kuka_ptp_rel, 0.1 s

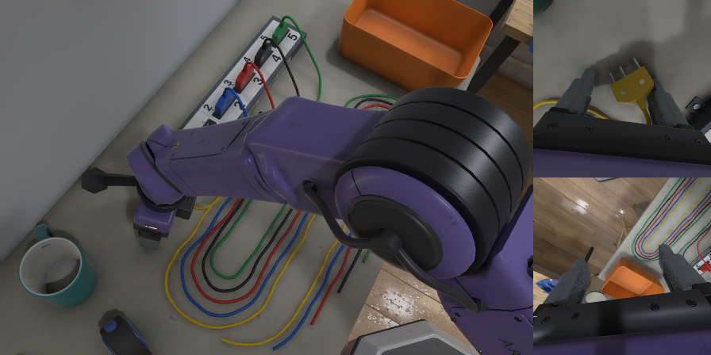R joints 144 4 65 81 114 104 -151, 421 50 359, 0 0 -100, 0 100 0, 94. L joints 127 28 -25 84 7 -34 -142, 473 578 14, 7 16 -98, 90 -43 0, 72. Torso joints 741. Camera 203 543 701, 40 -20 -89, -25 -96 10

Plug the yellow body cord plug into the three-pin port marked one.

R: PTP_REL {A1 0.04, A2 0.12, A3 0.01, A4 0.15, A5 0.01, A6 -0.06, A7 0.05}
L: PTP_REL {A1 1.01, A2 -0.89, A3 -0.74, A4 1.03, A5 0.08, A6 0.36, A7 0.69}
